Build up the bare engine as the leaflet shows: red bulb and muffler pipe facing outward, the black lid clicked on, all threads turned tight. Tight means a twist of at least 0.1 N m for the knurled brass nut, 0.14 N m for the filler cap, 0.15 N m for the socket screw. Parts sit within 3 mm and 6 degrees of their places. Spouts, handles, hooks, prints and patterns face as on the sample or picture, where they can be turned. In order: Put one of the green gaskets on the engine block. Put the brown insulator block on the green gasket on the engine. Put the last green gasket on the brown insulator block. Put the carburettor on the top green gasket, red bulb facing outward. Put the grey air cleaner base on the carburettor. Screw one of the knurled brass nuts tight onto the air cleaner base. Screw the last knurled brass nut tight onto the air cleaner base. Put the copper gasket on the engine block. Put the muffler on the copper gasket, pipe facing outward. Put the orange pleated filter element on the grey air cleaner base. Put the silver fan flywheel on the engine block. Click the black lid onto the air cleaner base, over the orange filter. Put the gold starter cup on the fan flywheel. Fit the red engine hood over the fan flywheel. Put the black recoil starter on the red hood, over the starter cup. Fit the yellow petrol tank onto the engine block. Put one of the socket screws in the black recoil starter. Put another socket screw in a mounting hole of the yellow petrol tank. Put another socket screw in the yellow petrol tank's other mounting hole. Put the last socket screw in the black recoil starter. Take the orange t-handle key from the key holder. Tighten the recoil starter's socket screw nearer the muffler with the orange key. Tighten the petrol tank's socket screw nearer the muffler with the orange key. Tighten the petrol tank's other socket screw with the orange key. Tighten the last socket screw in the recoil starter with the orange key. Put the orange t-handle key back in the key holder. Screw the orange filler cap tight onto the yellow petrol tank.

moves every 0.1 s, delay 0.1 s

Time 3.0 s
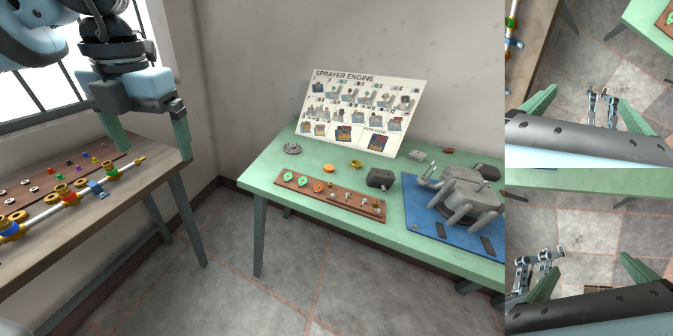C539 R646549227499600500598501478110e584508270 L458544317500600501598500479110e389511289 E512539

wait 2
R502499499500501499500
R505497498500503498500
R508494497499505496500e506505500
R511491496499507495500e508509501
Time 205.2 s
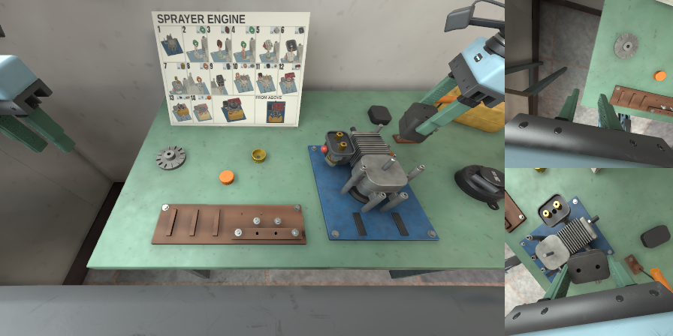C555 R583562324479598505530501595063e634534259 L420555301500600501600500500036e363522253 E500554

R500528499500473501500
R500528499501484501500
R500521499
R500512499
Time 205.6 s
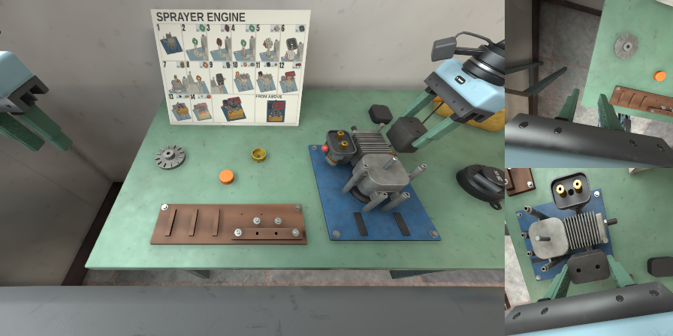C555 R582572323476597498497501600063e634536259 L420554301500600501600500500036e363522252 E500554

hold
hold
hold
R500500500
R500503500
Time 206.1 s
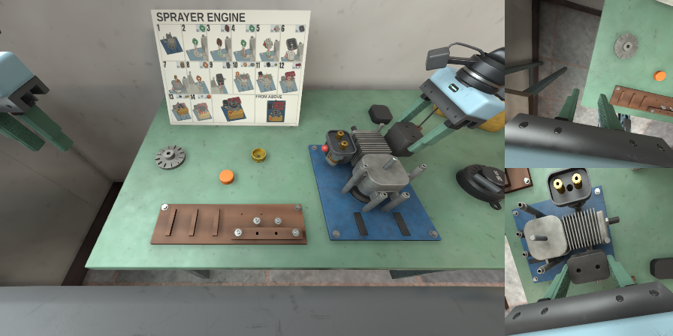C555 R582574323476597499498501600063e635537258 L420554301500600501600500500036e363522252 E500554

R500505500500499500500
R501505500
R501504501
R500504500
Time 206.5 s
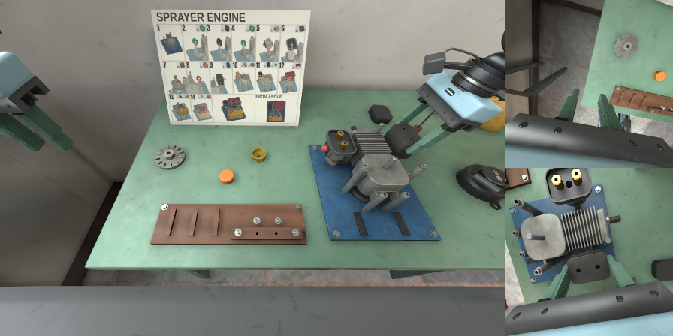C555 R583576323476597498497501600063e635538258 L420554301500600501600500500036e363522252 E500554

R499503500
R500499500
hold
hold
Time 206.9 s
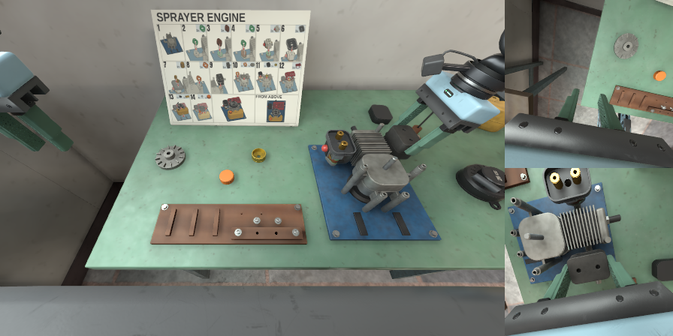C555 R583577323476597499497501600063e635538258 L420554301500600501600500500036e363522253 E500554

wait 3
R500500500
R501500500
R502500501
R502501501
R500501501
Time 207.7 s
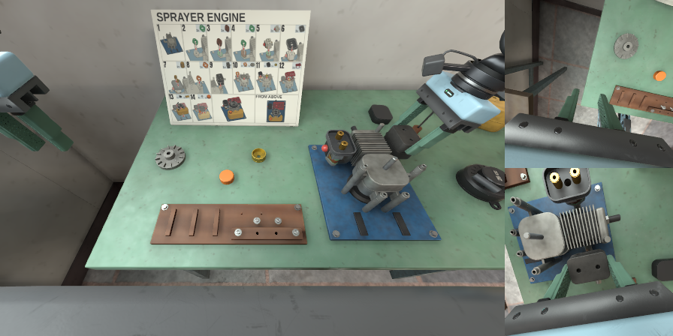C555 R583577323476597499497501600063e635538258 L420554301500600501600500500036e363522253 E500554

R499501500
hold
R499500499
hold
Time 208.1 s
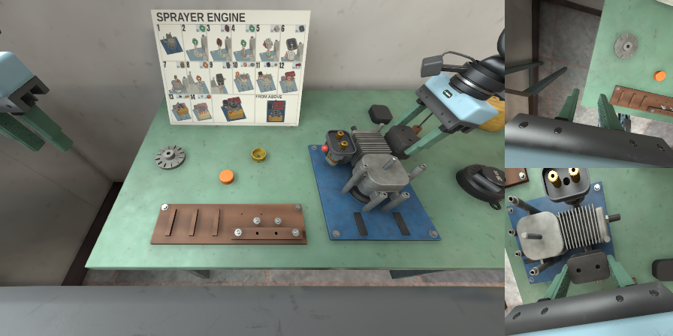C555 R583577323476597498497501600063e635538258 L420554301500600501600500500036e363522253 E500554

R499499500500499500500
hold
hold
R500505500501501500500
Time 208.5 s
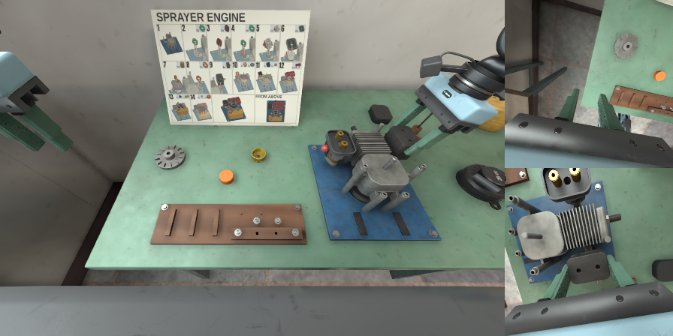C555 R583577323477597498496501600063e634538258 L420554301500600501600500500036e363522252 E500554

R500510500
R500510500
R500507501500500501510
R500503500500501501507
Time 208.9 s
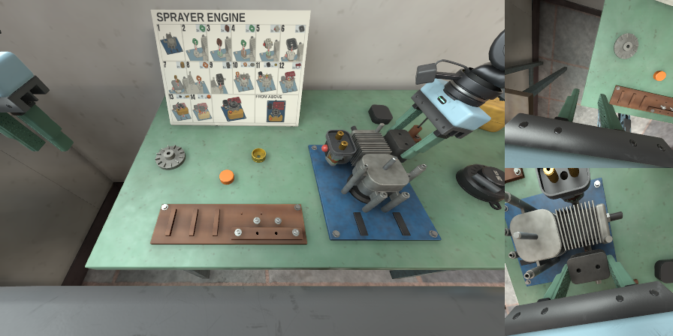C555 R583581323476597499497500600063e635539258 L420554301500600501600500500036e363522252 E500554

hold
hold
hold
hold
R500491500
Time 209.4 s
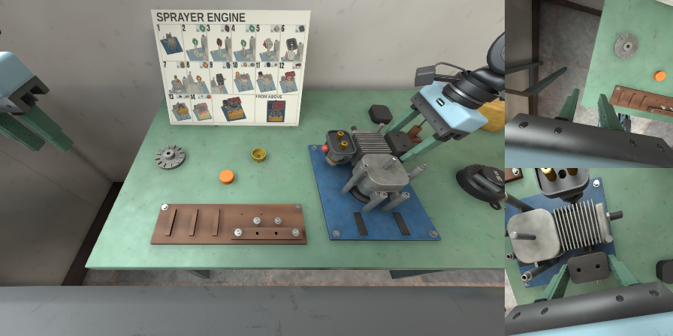C555 R583581323476597499498500600070e635540257 L420554301500600501600500500036e363522252 E500554

R500481499
R498472493
R496468485
R493474474
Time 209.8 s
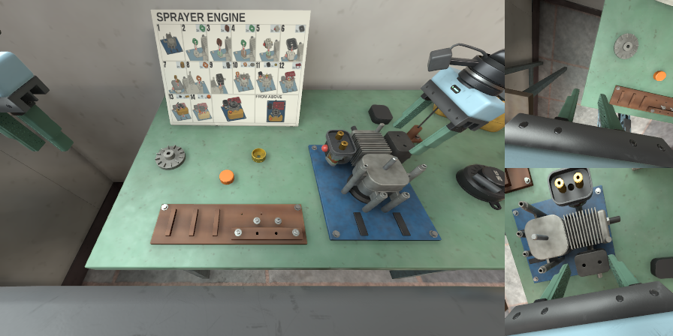C555 R582572321476597500498500600070e635538257 L420554301500600501600500500036e363522252 E500554

R491485466
R490493462
R489498462e511495477
R492501471e507496482
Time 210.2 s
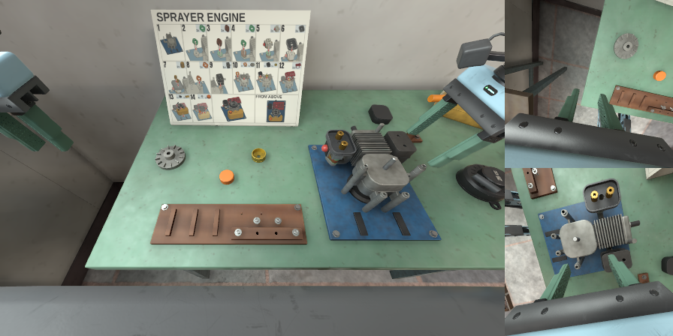C555 R579566306476597500498499600070e638536251 L420554301500600501600500500036e363522253 E500554

R495501482
R498501492
hold
hold
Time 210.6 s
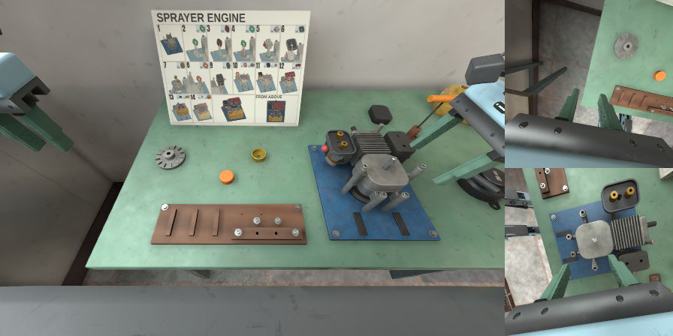C555 R577567299476597500498500600070e641535245 L420554301500600501600500500036e363522253 E500554

hold
B501498500
B503494500
B505489500
B507484500
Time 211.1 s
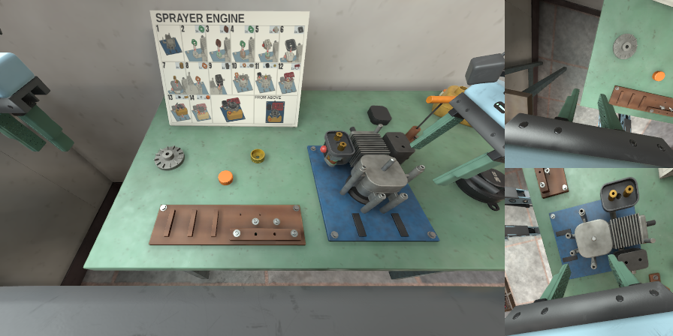C555 R577567300476597500498500600070e641535245 L420554301500600501600500500036e363522252 E500554

B509480500
B511477499
B512474499
B514471500
